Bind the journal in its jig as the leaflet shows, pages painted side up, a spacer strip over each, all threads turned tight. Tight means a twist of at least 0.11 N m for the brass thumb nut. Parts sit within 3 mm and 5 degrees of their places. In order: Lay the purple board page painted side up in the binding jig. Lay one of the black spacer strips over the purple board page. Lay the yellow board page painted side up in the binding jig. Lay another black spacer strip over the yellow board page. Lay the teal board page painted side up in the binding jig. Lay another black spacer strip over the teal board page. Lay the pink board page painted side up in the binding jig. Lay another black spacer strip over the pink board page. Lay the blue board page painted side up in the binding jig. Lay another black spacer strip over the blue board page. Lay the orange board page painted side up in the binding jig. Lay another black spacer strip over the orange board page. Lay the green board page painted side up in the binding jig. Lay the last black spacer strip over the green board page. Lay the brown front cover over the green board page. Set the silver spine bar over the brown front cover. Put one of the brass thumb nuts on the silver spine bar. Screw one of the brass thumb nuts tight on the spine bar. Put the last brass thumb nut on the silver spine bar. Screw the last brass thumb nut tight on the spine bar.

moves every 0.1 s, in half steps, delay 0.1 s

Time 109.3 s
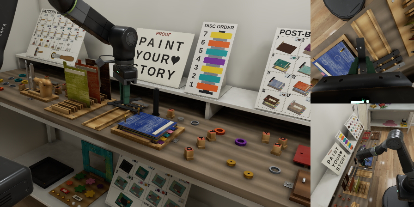C522 R478598491500600500448499585021e421479448

R512512472500446500500
R511510476500454500500
R508508481500468498500
R502504488500480498500
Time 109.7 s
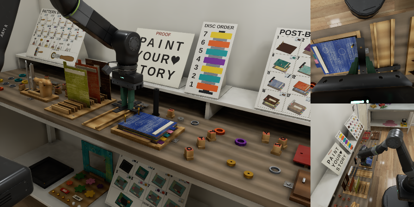C522 R481601485500600500420500560021e423480447

R499500496500490500500
hold
hold
hold
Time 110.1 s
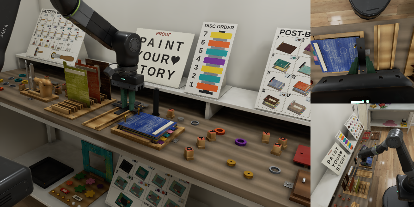C522 R481601484500600500416500555021e424480447

R498498498
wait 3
R509500494
R519502486
R517504485
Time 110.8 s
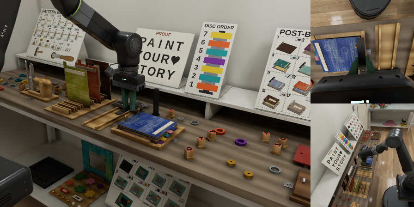C522 R482602483500600500416500555021e425480446

R510508490
R505508495
R500508498
hold
